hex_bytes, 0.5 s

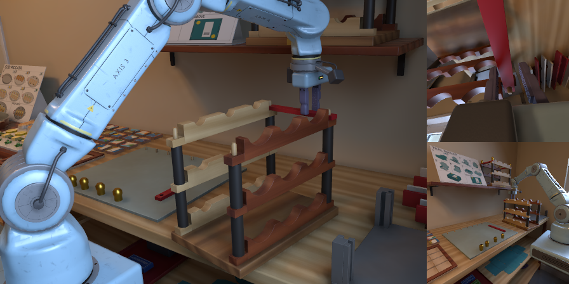R 200 232 945, 1 100 2, 74 -2 68, 33. Camera 492, -2 30 95, 100 6 0

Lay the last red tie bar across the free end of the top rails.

C316685EC8137F5B678B4
